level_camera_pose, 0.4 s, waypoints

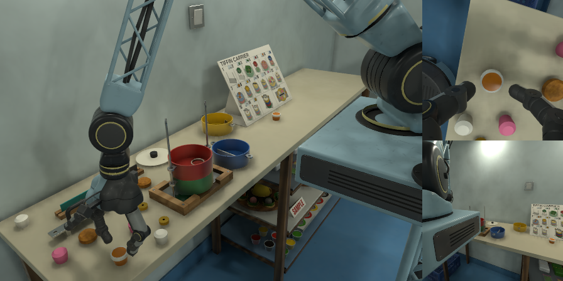R -232 534 575, -10 99 -5, -88 -7 46, 48, tips 0 -37 176, 30 123 158, 0 34 178, -30 124 157. Base. Camera 592, -2 45 89, 100 4 0
R442633394490599495412493546048t500500500i500500500m500500500r500500500 B500500500

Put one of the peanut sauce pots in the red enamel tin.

R442639394489599495412493546048i500502499
